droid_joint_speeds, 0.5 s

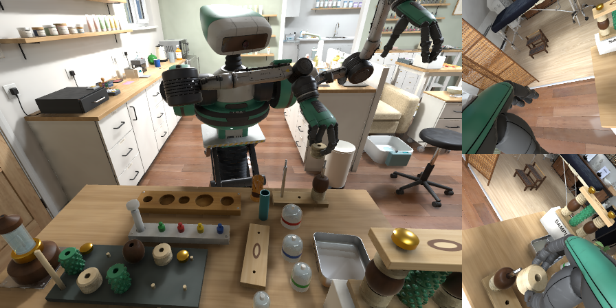R joints 114 -1 -86 94 70 -85 80, 421 186 206, 1 0 -100, 96 28 1, 36, tips 15 21 124, 24 72 125, 6 72 125, -10 42 56, -22 42 51. L joints 160 84 -92 102 88 -116 30, 342 448 431, 0 0 -100, -95 -30 0, 96, tips 15 12 123, 21 -106 124, 4 -106 125, -13 -107 122, -28 -104 102. Torso joints 237. Base. Camera 949 -157 530, -85 13 -51, 17 99 -2

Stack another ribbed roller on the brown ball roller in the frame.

[-0.03, -0.13, -0.02, -0.21, -0.02, 0.04, -0.07, 0.78, 0.000, 0.000, 0.000, 0.000, 0.000, 0.000, 0.000, 0.000, 0.000, 0.000, 0.000, 0.000, 0.000, 0.000, 0.000, 0.00, 0.00, 0.00, 0.00, 0.00, 0.00, 0.00, 0.00, 0.000, 0.000, 0.000, 0.000, 0.000, 0.000, 0.000, 0.000, 0.000, 0.000, 0.000, 0.000, 0.000, 0.000, 0.000, 0.000, 0.000, 0.000, 0.000]
